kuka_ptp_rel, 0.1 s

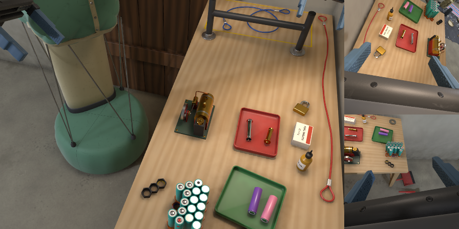R joints 71 50 -35 134 -111 90 12, 652 -176 414, 70 39 -59, 68 -62 39, 110. L joints 114 -7 106 106 -78 -115 53, 701 558 267, 51 -62 -59, -66 -72 19, 110. Torso joints 573. Camera 1182 -189 777, -56 31 -77, 48 88 0

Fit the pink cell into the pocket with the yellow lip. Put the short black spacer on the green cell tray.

R: PTP_REL {A1 -0.09, A2 0.06, A3 0.05, A4 0.05, A5 0.09, A6 -0.03, A7 0.07}
R: GRIP(70.0)
L: PTP_REL {A1 -0.01, A2 -0.09, A3 -0.05, A4 -0.01, A5 -0.02, A6 0.06, A7 0.05}
L: GRIP(70.0)
